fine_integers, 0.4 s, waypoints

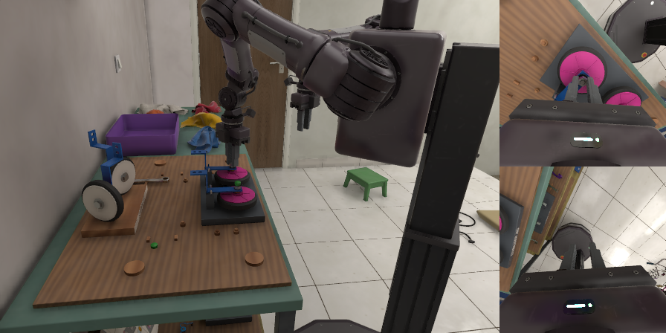R 335 -261 184, 0 0 -100, -29 -96 0, 26. L 477 -13 107, 0 0 -100, -96 29 0, 16. Base. Camera -51 848 531, 43 -81 -40, -88 -48 2
33496,-26121,18394,31069,-4524,-28,2567,47689,-1268,10676,-18756,25198,25,1585,0,0,0

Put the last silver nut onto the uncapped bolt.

33499,-26110,18397,31073,-4523,-30,2567,47646,-1231,10701,-9536,29945,33,3085,17,-14,2
